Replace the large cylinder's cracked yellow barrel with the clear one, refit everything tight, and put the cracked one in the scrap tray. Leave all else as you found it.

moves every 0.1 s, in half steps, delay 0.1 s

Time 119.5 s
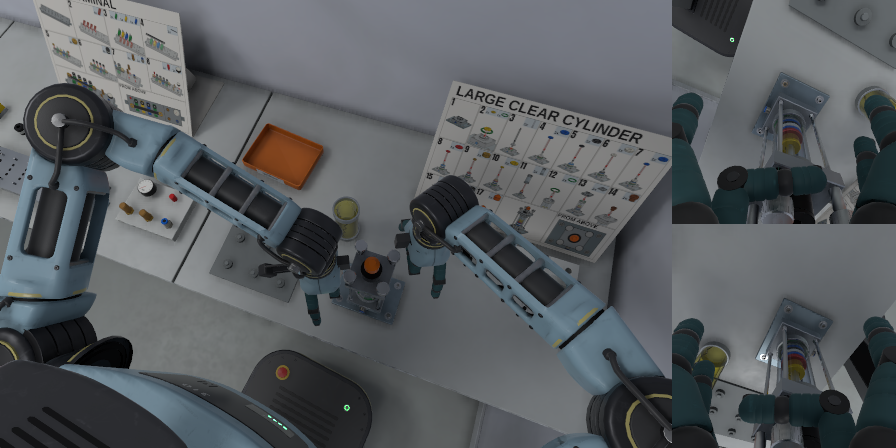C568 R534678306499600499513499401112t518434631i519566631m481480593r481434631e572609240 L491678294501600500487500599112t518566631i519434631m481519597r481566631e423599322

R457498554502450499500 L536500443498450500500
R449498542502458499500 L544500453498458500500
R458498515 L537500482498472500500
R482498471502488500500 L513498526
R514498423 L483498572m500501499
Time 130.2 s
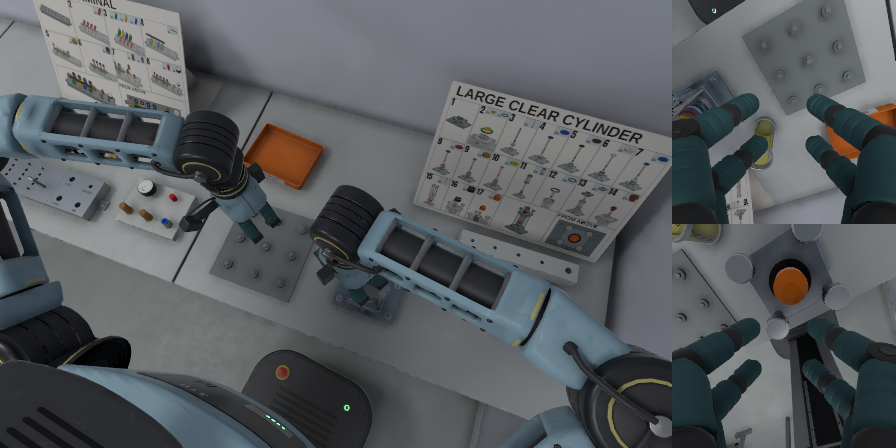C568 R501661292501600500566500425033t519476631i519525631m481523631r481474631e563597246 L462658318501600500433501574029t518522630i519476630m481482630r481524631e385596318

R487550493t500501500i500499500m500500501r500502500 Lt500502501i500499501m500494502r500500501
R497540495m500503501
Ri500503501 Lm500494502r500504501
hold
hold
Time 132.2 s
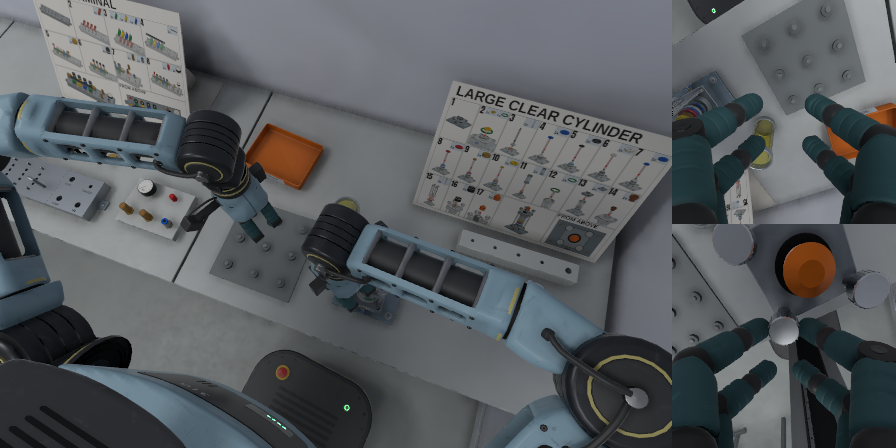C568 R499669291500600500567500426020t519482631i519518631m481515630r481486631e562601250 L462658318500600500433500574029t518523631i519477631m481477631r481523631e386595318

R496498501500528500500m500497501
R495498503500538500500t500506498i500490497m500493497r500508497
R495498503500542500500t500518493i500473487m500476487r500524486
R497500503500542500500t500528486i500459474m500464474r500536473
R497498505500544500500t500529483i500457469m500467473r500533472
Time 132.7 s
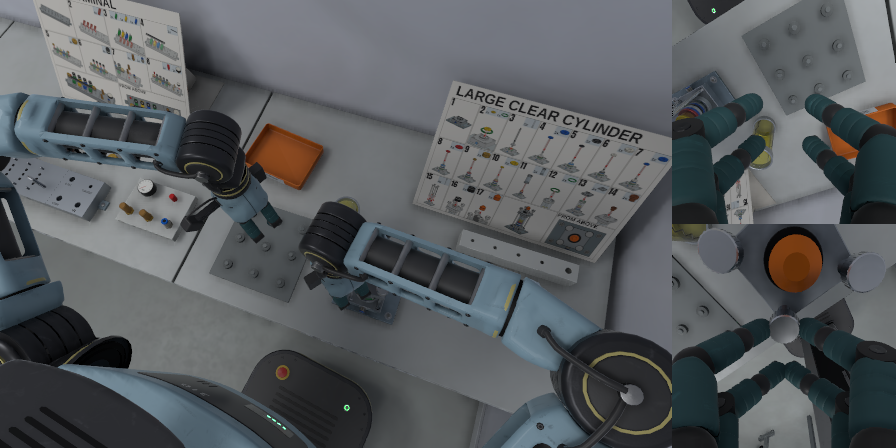C568 R498669292500600500551500414016t518484630i519516631m481506628r481495628e561600250 L462658318500600500433500574029t518523631i519477631m481477631r481523631e386595318

R497498503500544500500m500467474
R497498503500542500500m500468474r500532474
R498498501500534500500t501528484
R498498501502526500500
R499498496500494500500
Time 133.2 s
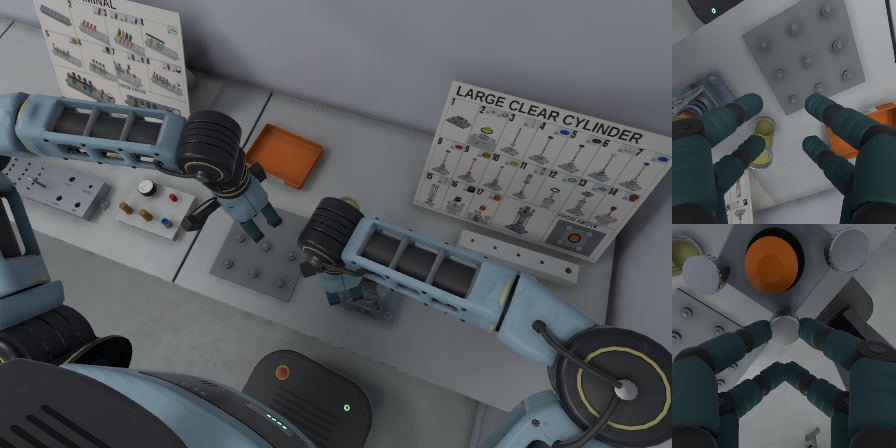C568 R498669293500600500526500403014t517485629i519516631m481505627r481496627e560599251 L462658318500600500433500574029t518523631i519477631m481477631r481523631e386595318

hold
hold
hold
hold
R500498500502516500500
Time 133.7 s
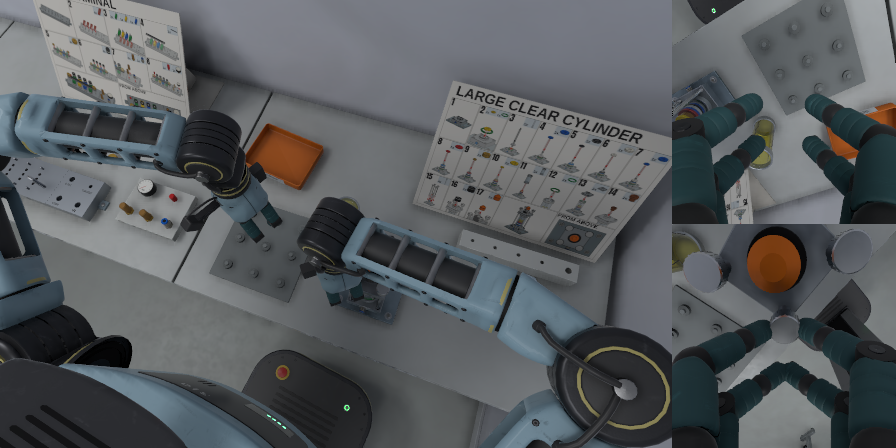C568 R498669293500600499530499405014t518485630i519516631m481505627r481496627e560599251 L462658318500600500433500574029t518523631i519477631m481477631r481523631e386595318

R500498502502532499500
R501498504502544499500
R499498506502546499500
R499498504500536500500
hold
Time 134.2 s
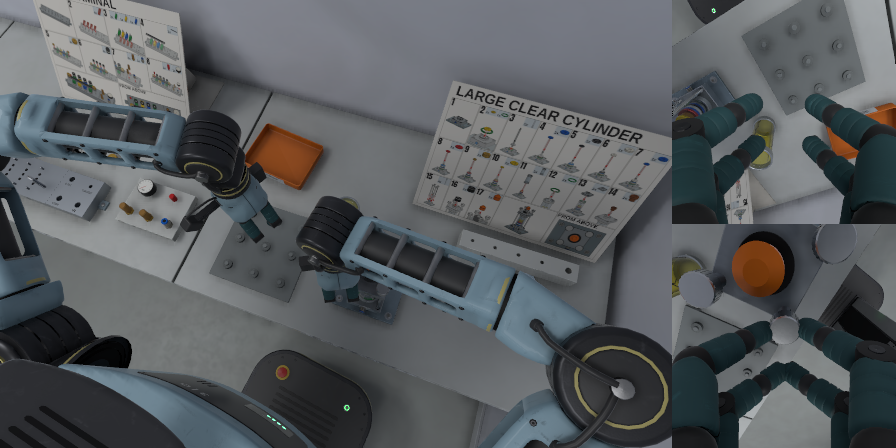C568 R497669294500600500507500400014t517486629i519516631m481505627r481496627e559598252 L462658318500600500433500574029t518523631i519477631m481477631r481523631e386595318

hold
Ri499457469
Ri499457469
Ri499457468
Rt501515494i499475488m500482489r500518489
R504496499t500501500i500501500m500499500r500499500
R504486499502506500500t500498500i500502500m500502500r500498500
R504468501502512500500t500496500i500504500m500504500r500496500
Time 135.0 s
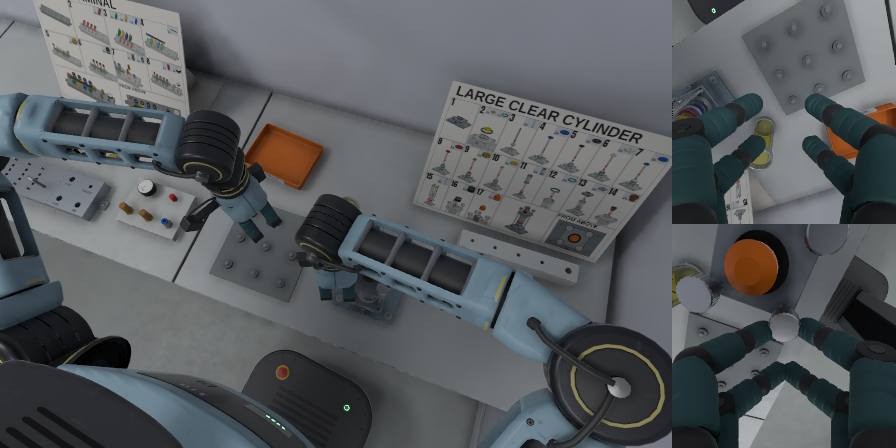C568 R497669295500600500503500400016t517485630i519517631m481506628r481495628e559598252 L462658318500600500433500574029t518523631i519477631m481477631r481523631e386595318

R504456507502522500500t501493500i500505500m500510501r500490501
R506460520500530500500t501493500i500505499m500512502r500488502
R508472535500538500500t501496501i500503500m500511503r500488503
R513484550500544500500i500501500m500508502r500492502
R517492557500548500500m500505501r500495501
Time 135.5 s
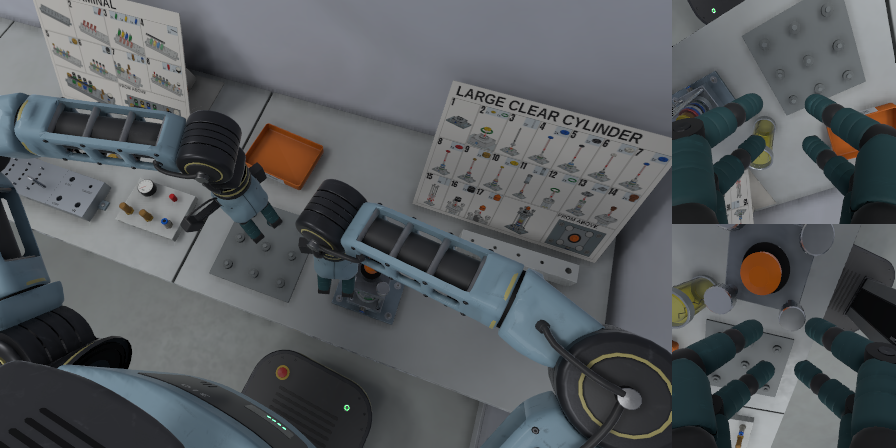C568 R498663298500600500488500401030t518477630i519523631m481517630r481483629e558596251 L462658318500600500433500574029t518523631i519477631m481477631r481523631e386595318

R523498559500550500500
R525508553500548500500r500498500
R523518542502544499500e487504513
R518530529502536499500m500501500e489506512
R511538515502528499500
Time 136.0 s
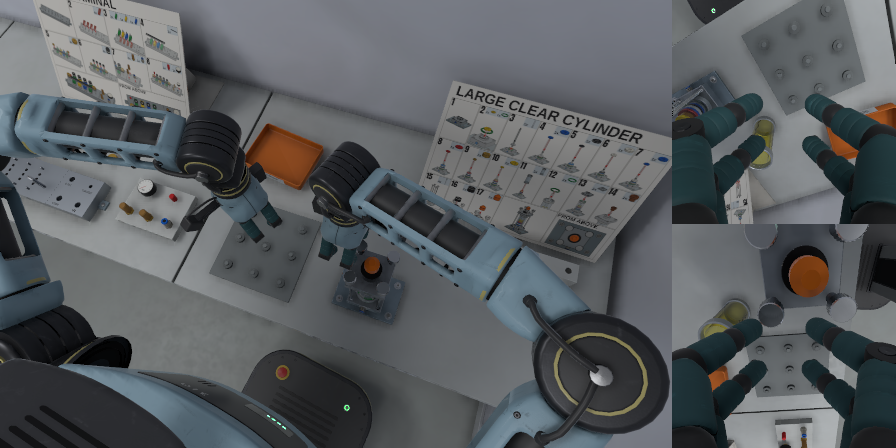C568 R503663309500600499456499410030t518477631i519523631m481522631r481478631e555596254 L462658318500600500433500574029t518523631i519477631m481477631r481523631e386595318

R505536505502518500500
R502524500
hold
hold
R501500496500500500500
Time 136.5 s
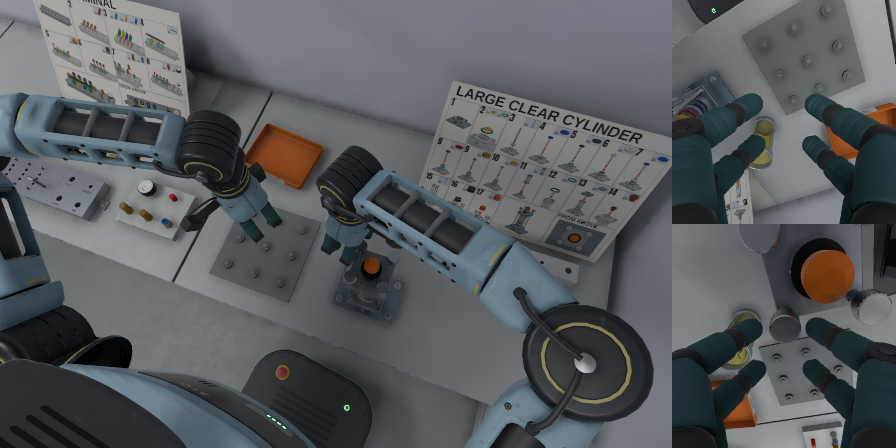C568 R504669311500600500444500417030t518477631i519523631m481523631r481477631e554598255 L462658318500600500433500574029t518523631i519477631m481477631r481523631e386596318

hold
Rt500505500i500494500m500495500r500505500
Rt500511500i500488500m500489500r500511500
R499498498t500511500m500489500
Rt500503499i500495498m500495499r500505499
Rt501512494i500478489m500482491r500518491
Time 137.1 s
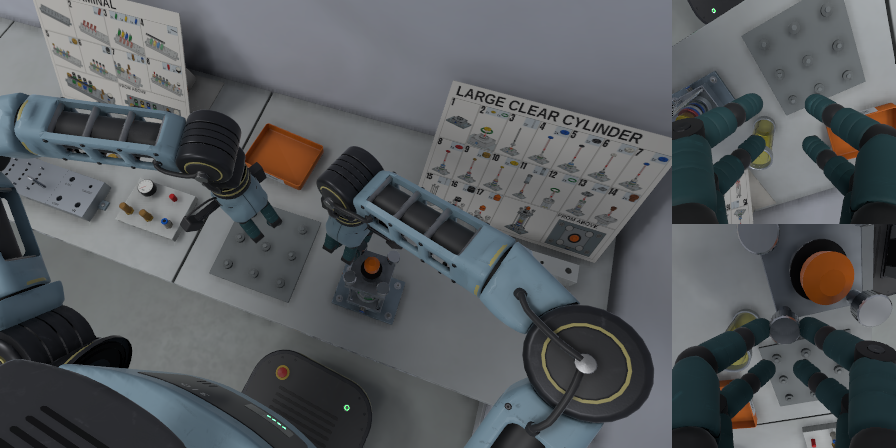C568 R504669311500600500444500417018t518484632i519518632m481514631r481486631e554598255 L462658318500600500433500574029t518523631i519477631m481477631r481523631e386596318

Rt501523486i500463476m500469479r500531479
R500498498500502500500t500527483i500459471m500467475r500533475
R502496499500514500500t500529483i500457469m500470477r500529477
R504496501500528500500r500529478
R504496501500538500500t500529484
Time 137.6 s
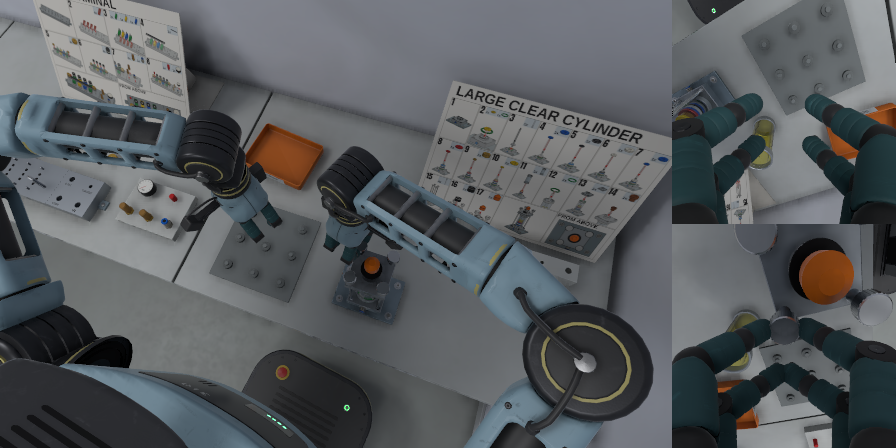C568 R504669311500600500442500419014t518485629i519516630m481505626r481495626e554598255 L462658318500600500433500574029t518523631i519477631m481477631r481523631e386596318

R504496501500542498500
R504496501500534498500
R502496500500526498500
R502496499500520500500
R502496499500518500500
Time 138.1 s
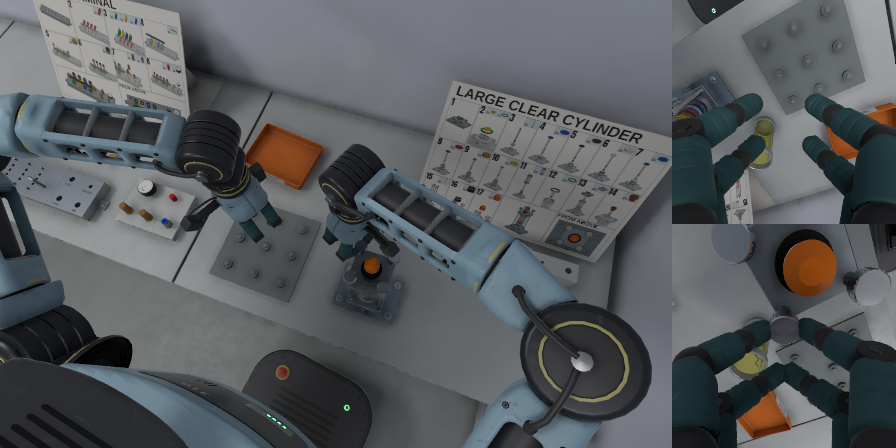C568 R505669312500600500424500435014t517485630i519516630m481505626r481495626e554597255 L462658318500600500433500574029t518523631i519477631m481477631r481523631e386596318

R501498496500500500500
hold
R499498496
hold
hold
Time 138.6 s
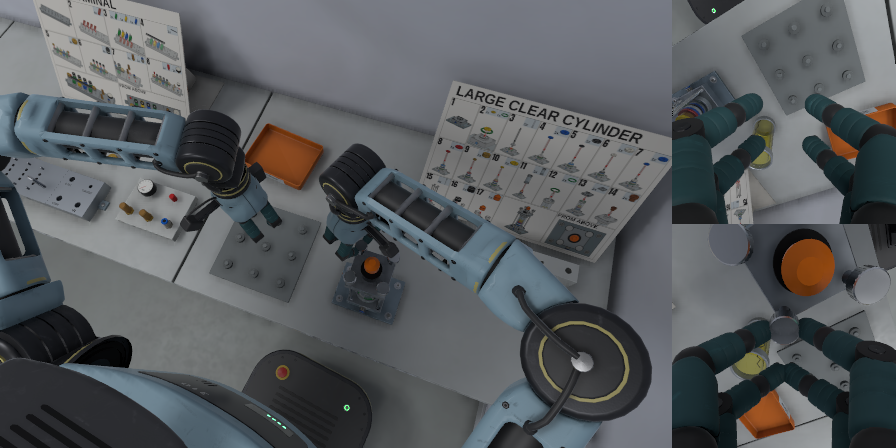C568 R505670312500600500424500435014t517485630i519516630m481505626r481495626e554597255 L462658318500600500433500574029t518523631i519477631m481477631r481523631e386596318

R500498498500504500500
R502498499500516500500
R504496501500532500500
R506496501500542498500
R508496502500546498500
R506496499502536499500
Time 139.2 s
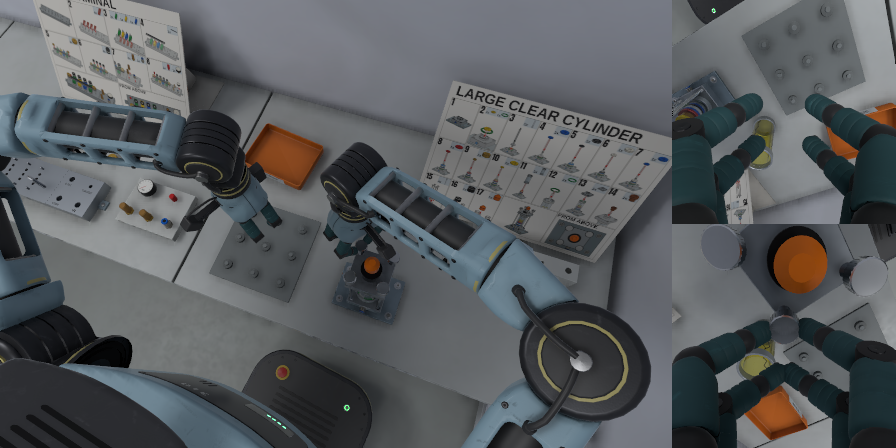C568 R505670313500600500416500445014t517485630i519516630m481505626r481495626e553597256 L462658318500600500433500574029t518523631i519477631m481477631r481523631e386596318

hold
hold
R500496498500504500500
Rt502528484i499457468
hold
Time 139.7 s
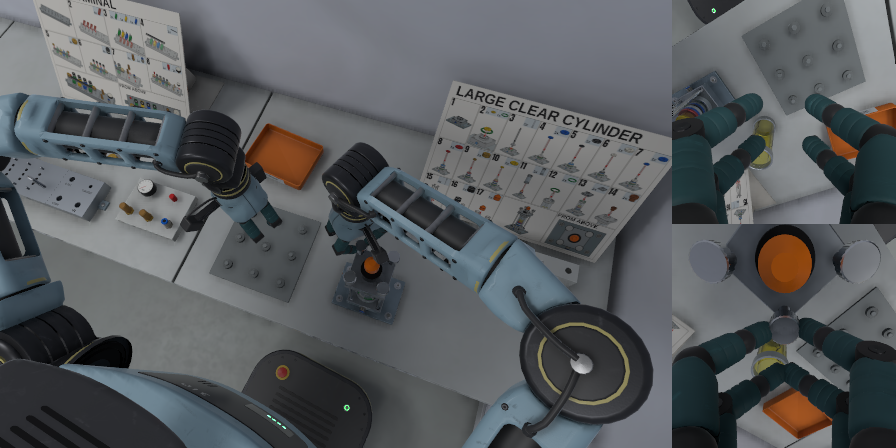C568 R506669313500600500409500458014t517485630i519516630m481505626r481495626e553596255 L462658318500600500433500574029t518523631i519477631m481477631r481523631e386596318

Rt501515494i499475488m500484491r500516491
Rt500501500i500501500m500501500r500501500
R500482498t500498500i500502500m500502500r500498500
R501464496t500496500i500504500m500504500r500496500
R509444490t501494500i500504500m500508501r500491501
R523434481i500504500m500511503r500489503
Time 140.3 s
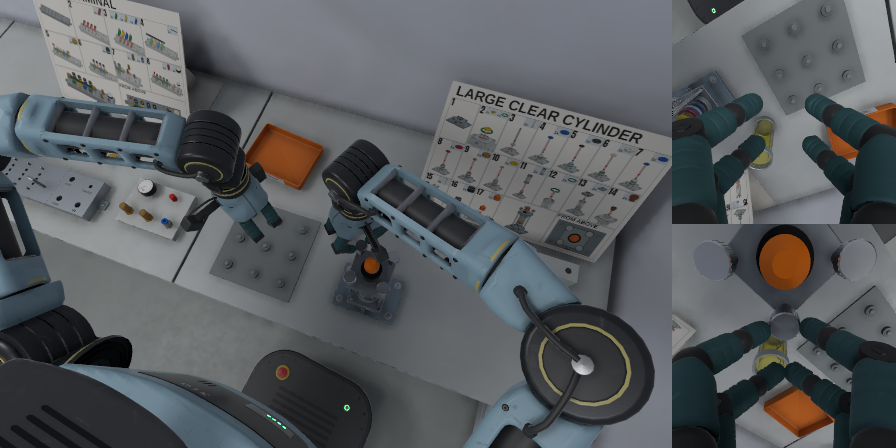C568 R506667313500600500409500459020t517483630i519519631m481508627r481493627e553595255 L462658318500600500433500574029t518523631i519477631m481477631r481523631e386596318

R549440464t501497501m500511504r500489504 L512498494
R579458442t501499501m500509503r500491503 L535500490
R603474427t501499501r500494502 L569500485
R618484417r500496501 L603502479
R625488414e571512389 L627502474
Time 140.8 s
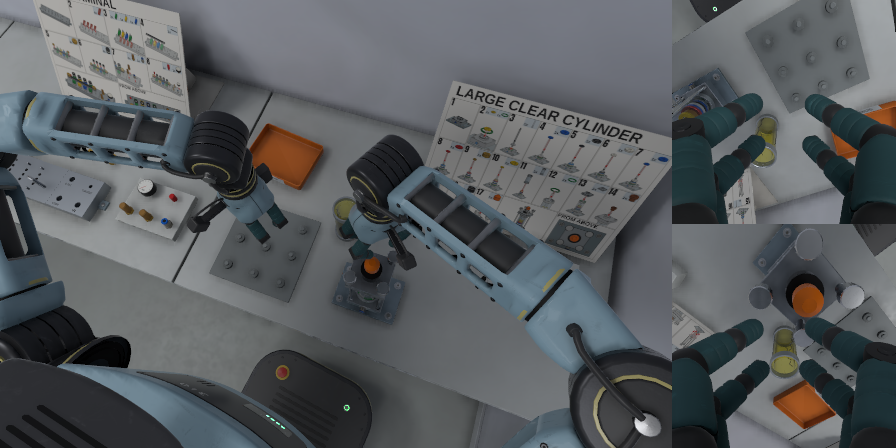C568 R516657306500600501409501459029t518478631i519523631m481521631r481480630e562592244 L466658317500600500433500574029t518523631i519477631m481477631r481523631e390594319

R623490414m500501500e564518385 L640502471
R621490413m500501500 L643502470
R618488415 L645502468
R618488415r500499500 L645502470
R618490415 L645504470
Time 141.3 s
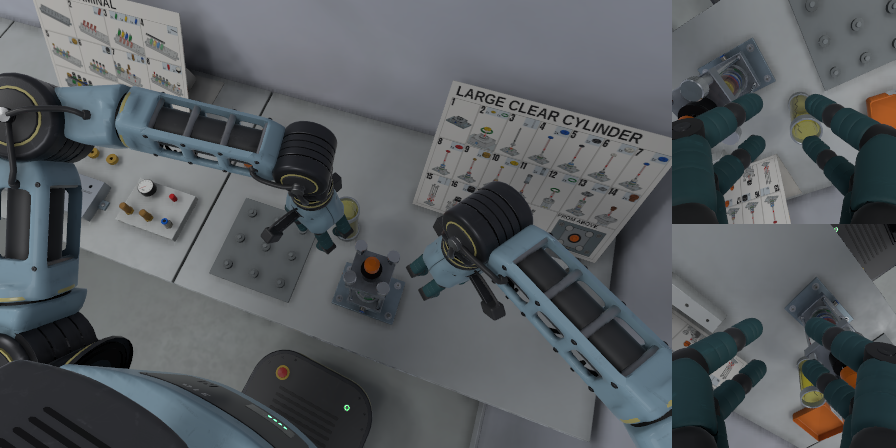C568 R541654289500600502409500459030t518477631i519523631m481522631r481478631e575596220 L493658313499600500433499574030t518523631i519477631m481477631r481523631e418592320

R608490424 L640506471
R587494436 L630510473
R557494456 L604520477
R530496476 L569536485
L534548494
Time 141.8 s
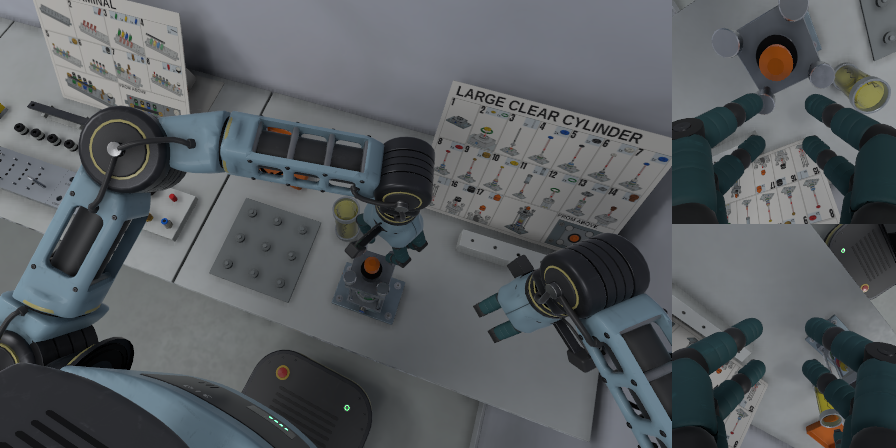C568 R562653275499600501409500459030t518477631i519523631m481523631r481477631e580606201 L521660307499600500433499574030t518523631i519477631m481477631r481523631e445597312

L513552499
R496500499 L502540500
L498524500
hold
hold
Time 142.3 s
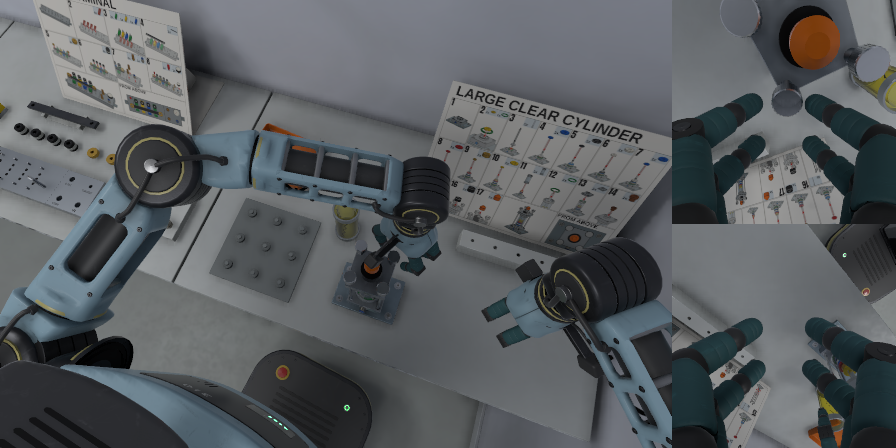C568 R563653274500600500409500459030t518477631i519523631m481523631r481477631e580607200 L526669306500600500433500574030t518523631i519477631m481477631r481523631e450602310

hold
hold
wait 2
R496498499 L494498499
R494496501 L494498501
hold
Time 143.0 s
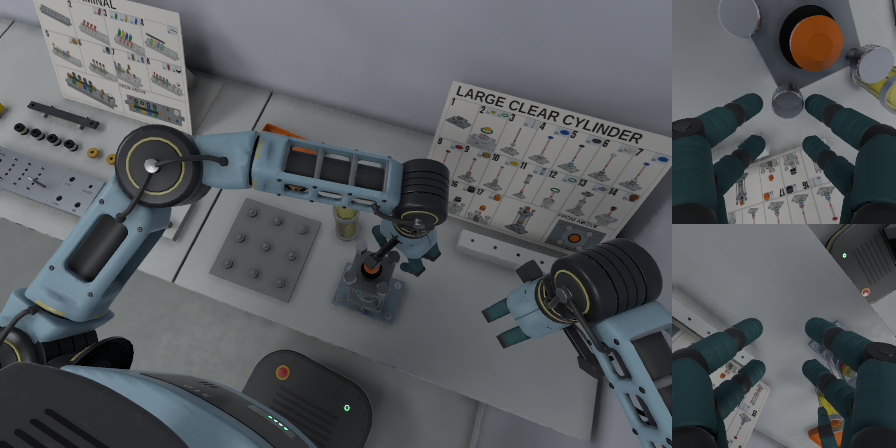C568 R563653274500600500409500459030t518477631i519523631m481523631r481477631e580607200 L526669306500600500433500574030t518523631i519477631m481477631r481523631e450602311

hold
hold
hold
Lt500494500i500506500m500506500r500494500
Li500505500m500505500r500495500
Lt500491497i500514496m500514496r500486496
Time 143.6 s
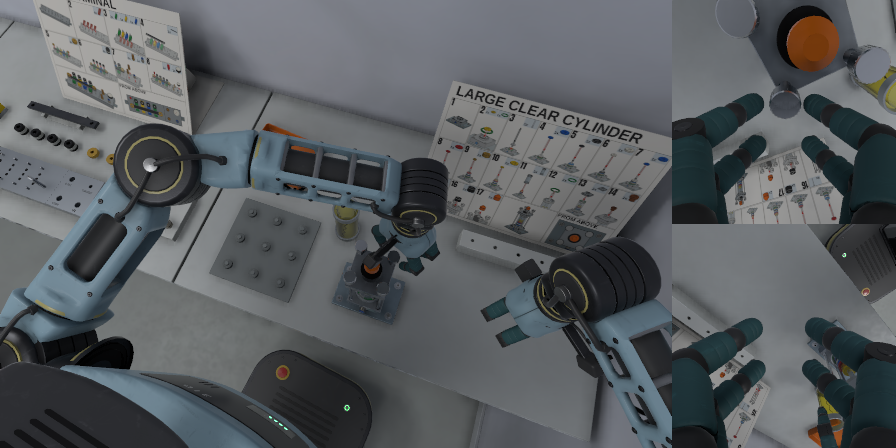C568 R563652274500600500409500459030t518477631i519523631m481523631r481477631e580606200 L525669307500600500433500574025t518520631i519479631m481479631r481521631e449602311

Lt500481491i500529486m500529486r500471486
Lt500472484i500540473m500539473r500461474
Lt500472484i500541471m500533476r500468476
L497498497500502500500t500471484i500541471r500471479
L497498495500514500500
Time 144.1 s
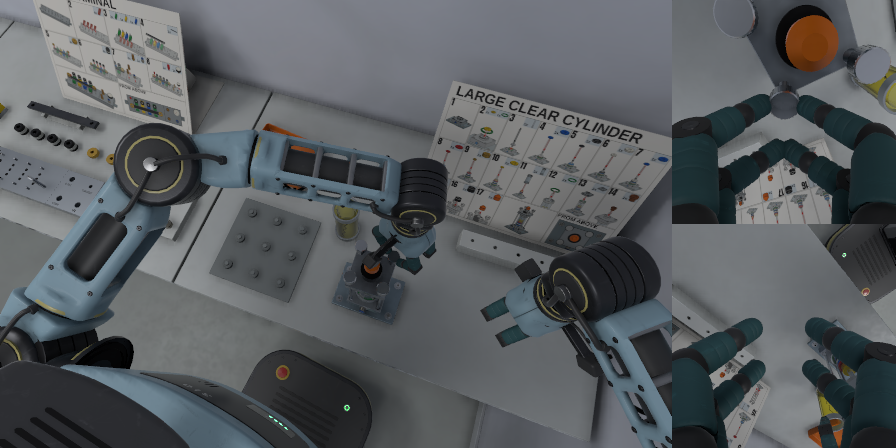C568 R563652274500600500409500459030t518477631i519523631m481523631r481477631e580606200 L525669307500600500433500574015t518515629i519485630m481495626r481505626e449602311

L499500494500526500500
L499500494500536500500
L500500492500542500500
L500500492500544500500
L500500492500542500500
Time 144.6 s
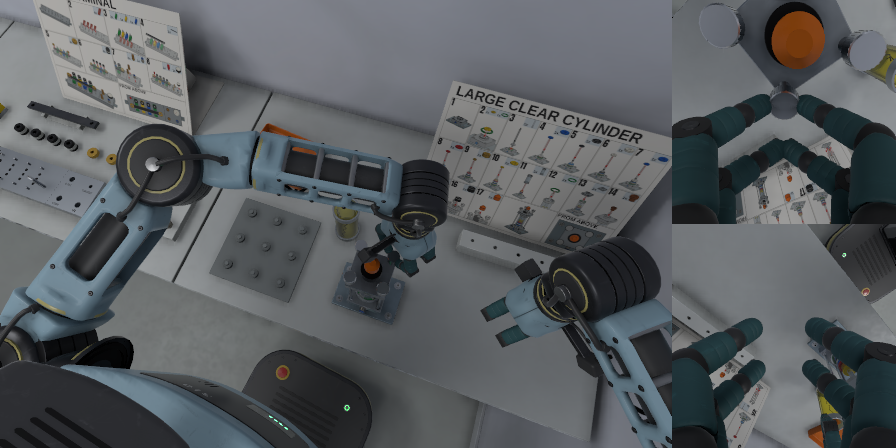C568 R563652274500600500409500459030t518477631i519523631m481523631r481477631e580606200 L526669306500600500449500586014t519515630i519485630m481495626r481505626e450603311

L497498493500536500500
L497498493500526500500
L497498495500520500500
L497500495500516500500
L496498499500498500500
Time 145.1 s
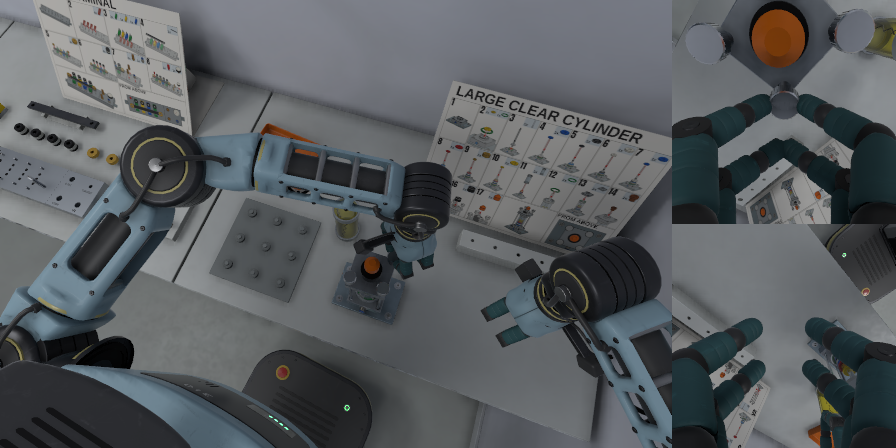C568 R563652274500600500409500459030t518477631i519523631m481523631r481477631e580606200 L526669305500600500468500595014t519515630i519485630m481495626r481505626e450604311

hold
hold
hold
hold
L497498495500516500500
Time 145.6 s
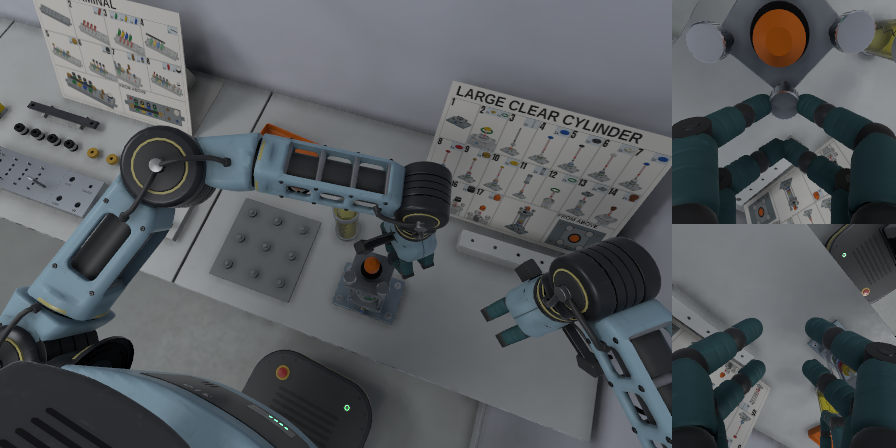C568 R563652274500600500409500459030t518477631i519523631m481523631r481477631e580606200 L526669305500600500465500594014t519515630i519485630m481495626r481505626e450604311

L497498493500532500500
L496498489500546500500
L496498489500548500500
L496498491502536500500
hold
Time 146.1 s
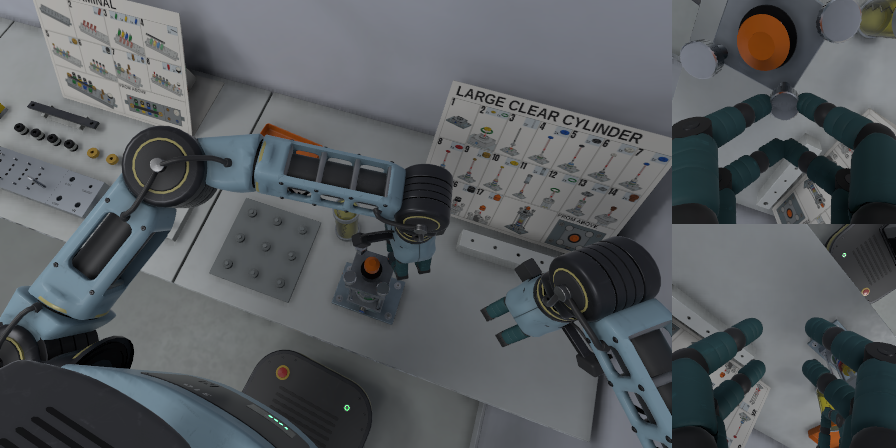C568 R563652274500600500409500459030t518477631i519523631m481523631r481477631e580606200 L526669304500600500487500599015t520515630i519485630m481495626r481505626e450604311

Li501541470
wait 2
Lt499478490i501533480m500523485r500478485
L500494498t500492497i500512495m500508496r500492496
L499480498500508500500t500501500i500499500m500499500r500501500
L499464496500516498500t500503500i500497500m500497500r500503500
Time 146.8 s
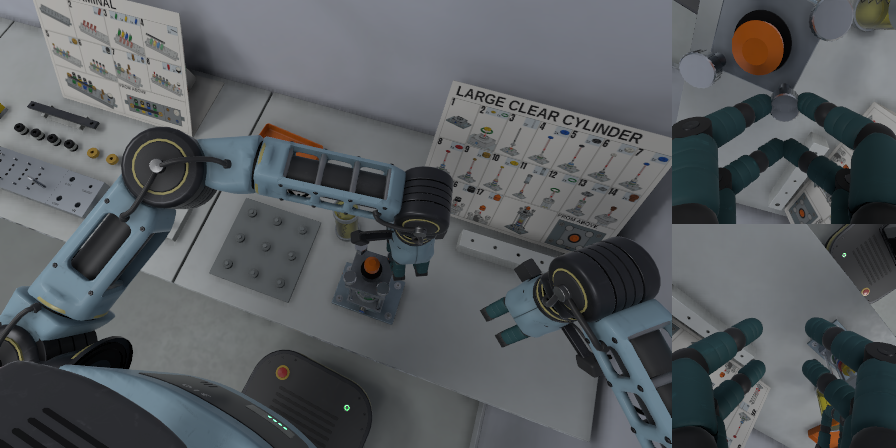C568 R563652274500600500409500459030t518477631i519523631m481523631r481477631e580606200 L526669304500600500493500600017t520517630i519484630m481494627r481506627e451605311

L497456487500524498500t499504500i500496500m500496500r500504500
L491462475500530500500m500495500r500505500
L488474464500536500500i500496501m500491503r500510503
L484484455500540500500t499502501m500489504r500511504
L483494451500544500500t499502501i500497501m500490504r500510504
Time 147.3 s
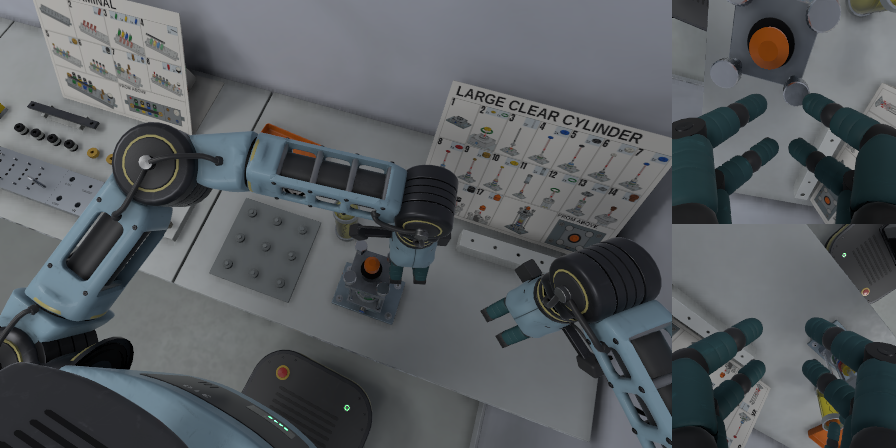C568 R563652274500600500409500459030t518477631i519523631m481523631r481477631e580606200 L526662300500600500511500599025t519521630i519480631m481487628r481513628e450602310

L479498448500546500500m500493502r500507502
L475502447500546500500m500496501
L474504451500544500500
L477514460498538501500m500498500r500502500
L482524471498532501500
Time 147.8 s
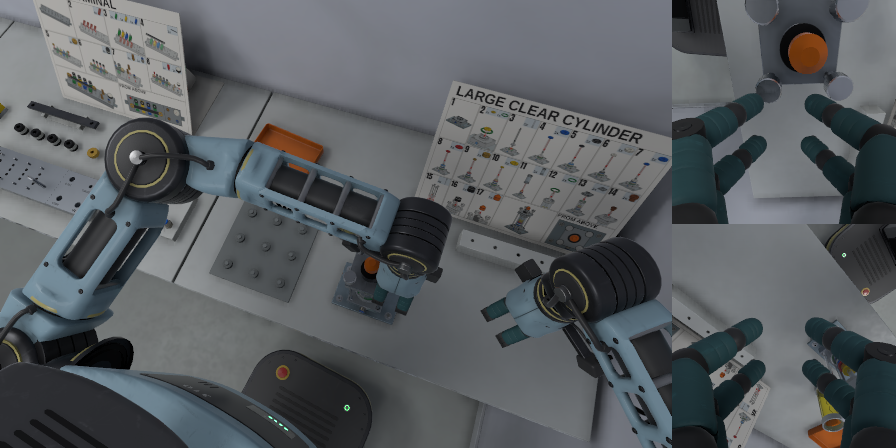C568 R563652274500600500409500459030t518477631i519523631m481523631r481477631e580606200 L521663289501600501544499590029t519522631i519477631m481478631r481522631e448601311

L488536483498526501500
L492538490500520500500
L495528495
L497514497500506500500
hold
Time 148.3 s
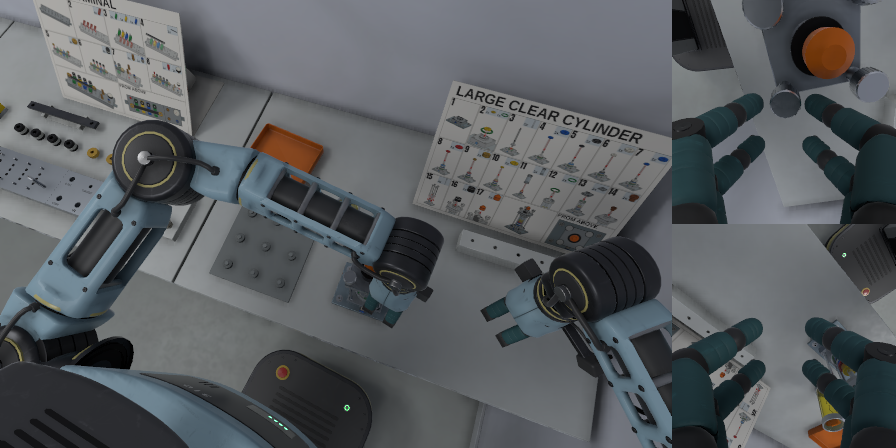C568 R563652274500600500409500459030t518477631i519523631m481523631r481477631e580606200 L520669287500600500555500583029t519522631i519477631m481477631r481523631e448603312

hold
hold
L498500501t500494500i500506500m500505500r500495500
Lt500489500i500511500m500511500r500489500
L498500501i500511500m500511500r500489500
L498500500500502498500t500501500i500503500m500505500r500496500
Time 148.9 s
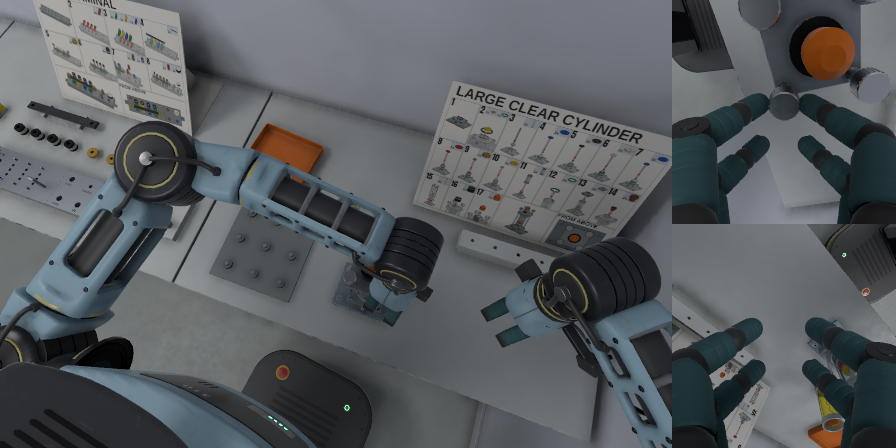C568 R563652274500600500409500459030t518477631i519523631m481523631r481477631e580606200 L520669287500600500556500583018t519517632i519482632m481483631r481517631e449604312

L497500497500514498500t500502499i500500499m500504500r500496500
L495502497500528500500t500486494i500520491m500515493r500486493
L493500494500538500500t500474488i500535481m500529483r500471483
L493500494500542500500t500467481i500546467m500537470r500463471
L491498494500542500500t500469482m500531475r500468475
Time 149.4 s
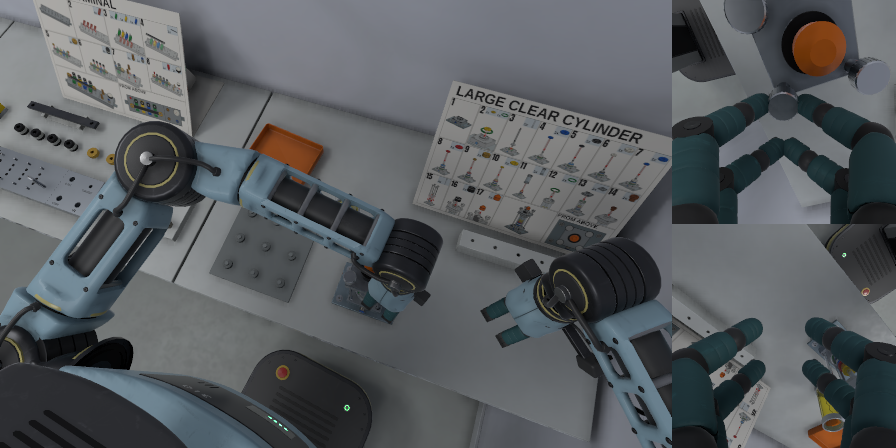C568 R563652274500600500409500459030t518477631i519523631m481523631r481477631e580606200 L520670287500600500567500574015t519515631i519484631m481495627r481505627e449604312

L491498494500544500500t500470483i500544468m500530476r500470477
L491498496500544500500m500530477
L491498496500542498500t499471483i500543469
L491498496500534498500
L492498498500526500500
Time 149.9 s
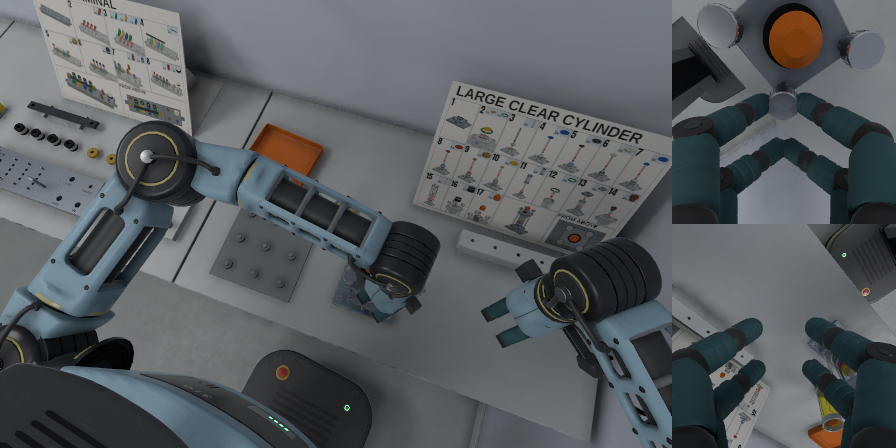C568 R563652274500600500409500459030t518477631i519523631m481523631r481477631e580606200 L519670286500600500586500551014t520515630i519484631m481495627r481505627e448605313

L492498498500520500500
L494498499502516500500
L496498499500498500500
hold
hold
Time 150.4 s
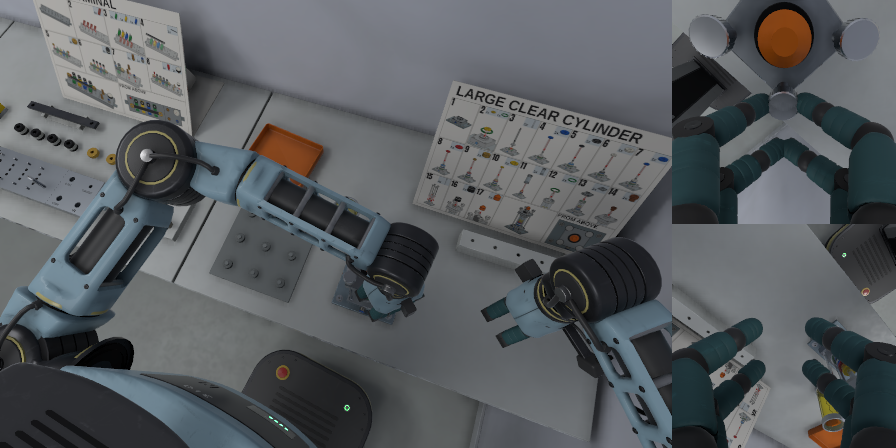C568 R563652274500600500409500459030t518477631i519523631m481523631r481477631e580606200 L519670285500600500590500543014t520515630i519484631m481495627r481505627e448606314

hold
hold
L494498499502516499500
L490498498502532499500
L488496497502544499500
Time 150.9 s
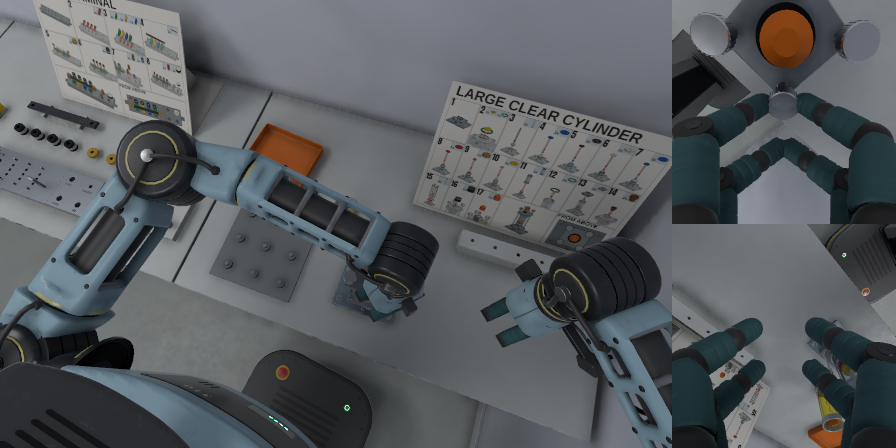C568 R563652274500600500409500459030t518477631i519523631m481523631r481477631e580606200 L519670285500600500591500542014t520515630i519484631m481495627r481505627e448606314

L488496497500546498500
L490496498500536500500
Lt498471484i501543469m500529478r500471478
Li501543469
Li502543469
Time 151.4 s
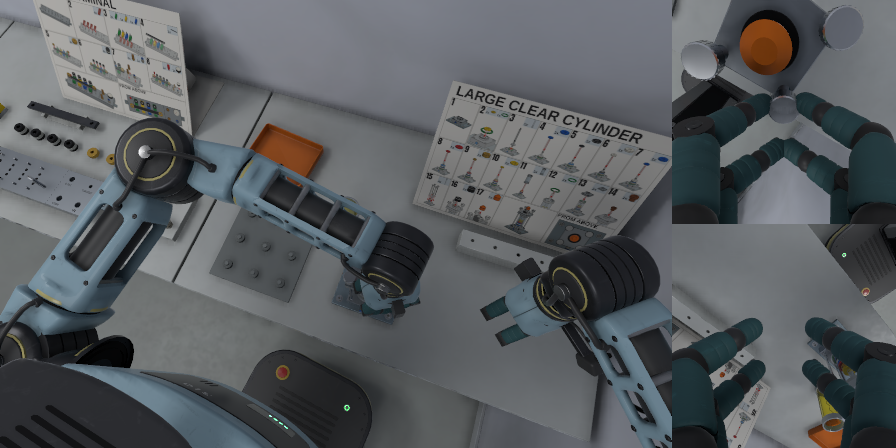C568 R563652275500600500409500459030t518477631i519523631m481523631r481477631e580606200 L517670286500600500598500520014t520515630i519485631m481495627r481505627e447607314

Li502542469
Li502542469
Lt499485494i501524489m500516491r500484491
Lt500501500i500500501m500501500r500499500
L497484495t500502500i500498500m500498500r500502500
L497464495t500504500i500496500m500496500r500504500
L495442505500502498500t499509500i500490499m500487501r500513501
L489426522500506498500t499523500i500478499m500473503r500526503
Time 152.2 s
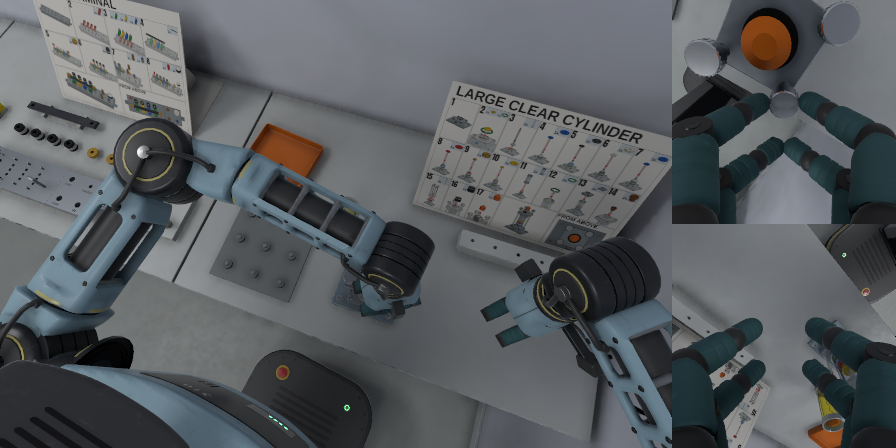C568 R563652274500600500409500459030t518477631i519523631m481523631r481477631e580606200 L517668285500600500598500519020t520518631i519482632m481493628r481508628e447606314

L478432550500514500500t499529500i500472499m500464503r500536503
L464452586500524500500t499521500m500470502r500529502
L453474612502530500500r500519500
L448490627502534500500i500495500
L446494633502536500500r500504500
